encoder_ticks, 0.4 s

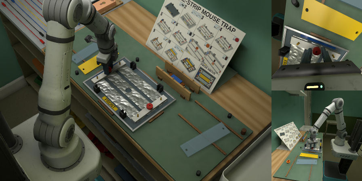R joints -30 23 122 0 35 -88, 435 218 57, 0 0 -100, 88 48 0, 33. Torso joints 486. Base. Camera -121 -663 1181, 39 49 -78, 77 -63 -1
1705,2307,3436,2048,2450,1043,33,486,0,0,2048

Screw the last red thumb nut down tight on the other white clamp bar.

1705,2307,3436,2046,2450,453,33,486,0,0,2048
